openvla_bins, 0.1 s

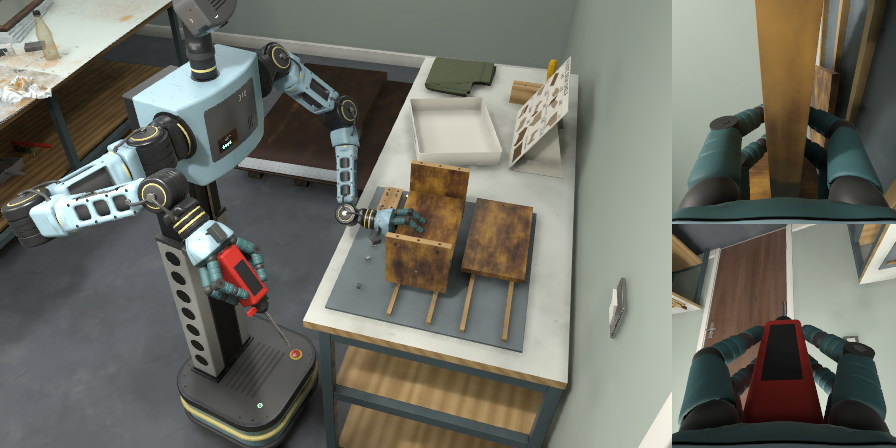R -156 111 1051, 63 76 12, 55 -56 62, 35, tips 18 -27 129, 19 24 130, -19 25 130, -19 -25 130. L 245 13 1719, 95 18 -25, 5 70 72, 9, tips 19 13 131, 19 -12 130, -19 -12 130, -19 13 131. Base. Camera 1277, -3 -76 -65

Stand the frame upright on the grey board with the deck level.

128 128 128 128 128 128 45 128 128 128 128 128 128 128 128 128 128 128 128 128 132 131 126 128 128 0 128 128 128 128 128 128 128 128 128 128 128 128 128 128 128
